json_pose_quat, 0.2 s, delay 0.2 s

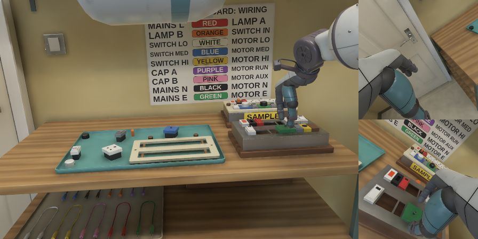R 661 -548 103, 0 -1 -100, 100 0 0, 33, tips 21 21 153, 22 95 155, 9 55 86. L 460 575 291, 0 0 -100, -100 0 0, 119, tips 21 14 152, 30 -130 154, 6 -130 154. Base. Camera -235 -196 396, 95 -2 -30, -3 -100 -4
{"right": {"position": [0.661, -0.548, 0.103], "rotation": [0.004, 0.707, 0.707, -0.001], "gripper": 0.033, "thumb": [0.021, 0.021, 0.153], "index": [0.022, 0.095, 0.155], "middle": [0.009, 0.055, 0.086]}, "left": {"position": [0.460, 0.575, 0.291], "rotation": [0.000, -0.707, 0.707, 0.002], "gripper": 0.119, "thumb": [0.021, 0.014, 0.152], "index": [0.030, -0.130, 0.154], "middle": [0.006, -0.130, 0.154]}, "base": [0.000, 0.000, 0.000]}

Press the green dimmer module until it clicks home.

{"right": {"position": [0.663, -0.549, 0.104], "gripper": 0.023, "thumb": [0.021, 0.029, 0.153], "index": [0.022, 0.087, 0.155], "middle": [0.009, 0.054, 0.093]}}
